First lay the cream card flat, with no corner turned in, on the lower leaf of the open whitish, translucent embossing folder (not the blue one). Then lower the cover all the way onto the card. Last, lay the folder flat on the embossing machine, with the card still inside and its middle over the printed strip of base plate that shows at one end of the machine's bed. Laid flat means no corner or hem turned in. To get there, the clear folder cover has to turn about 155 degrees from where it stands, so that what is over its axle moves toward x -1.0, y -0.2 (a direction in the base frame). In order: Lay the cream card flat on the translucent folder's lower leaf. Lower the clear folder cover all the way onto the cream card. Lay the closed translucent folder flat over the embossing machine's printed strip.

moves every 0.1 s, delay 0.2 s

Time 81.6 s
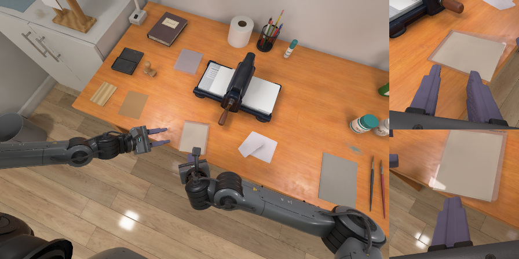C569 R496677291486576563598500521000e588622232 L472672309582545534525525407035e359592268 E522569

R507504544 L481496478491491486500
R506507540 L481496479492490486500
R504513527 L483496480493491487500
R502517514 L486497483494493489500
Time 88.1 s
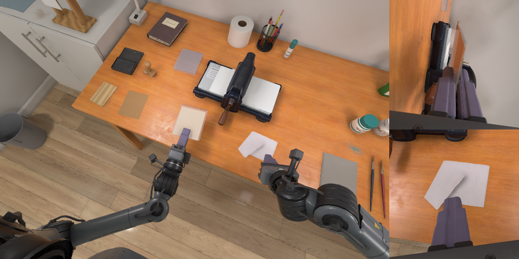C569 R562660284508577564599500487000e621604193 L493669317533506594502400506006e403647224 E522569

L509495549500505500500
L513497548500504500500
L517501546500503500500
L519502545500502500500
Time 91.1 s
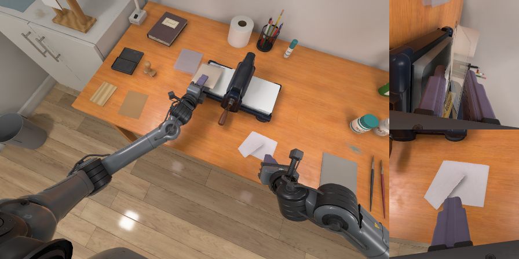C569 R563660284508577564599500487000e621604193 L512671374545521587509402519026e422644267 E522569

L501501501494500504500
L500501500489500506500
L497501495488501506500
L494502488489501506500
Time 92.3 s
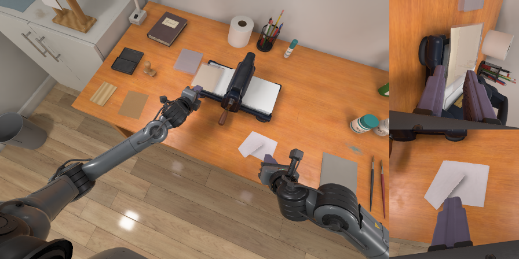C569 R563660284508577564599500487000e621604193 L504668356539553575525415547026e409643262 E522569

L496490489
L499497497
hold
hold
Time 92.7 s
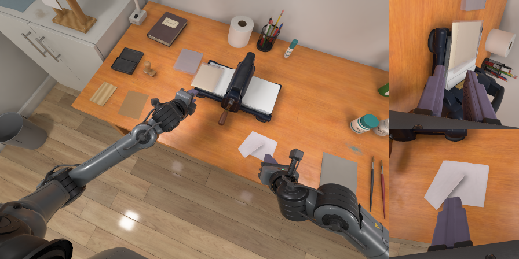C569 R563660284508577564599500487000e621604193 L500659346537559572527419552026e404642259 E522569

L500500500
hold
hold
hold
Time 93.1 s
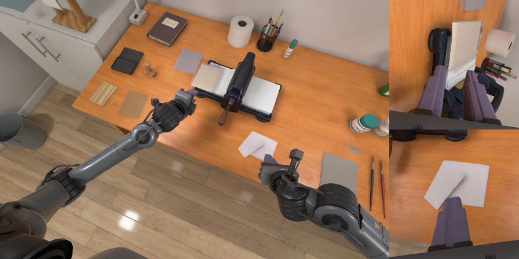C569 R563660284508577564599500487000e621604193 L500659347537559572527419552026e404642259 E522569

hold
hold
hold
hold
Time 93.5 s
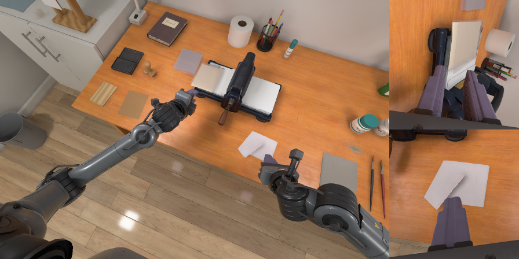C569 R563660284508577564599500487000e621604193 L500659346537559572527419552026e404642259 E522569

done
